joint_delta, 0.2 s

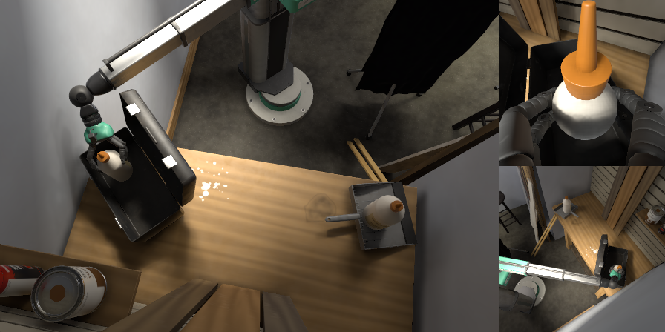R joints 85 262 262 48 -75 12, 311 -1053 177, 74 -21 -64, -26 -97 2, 69, tips 18 -39 146, 18 46 147, -18 49 147, -18 -41 146. Torso joints 900. Camera 909 -851 1336, -25 16 -95, 57 82 -2

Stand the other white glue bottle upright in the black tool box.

R500500500502500500485t500531492i499452486m499449486r499551481 T472
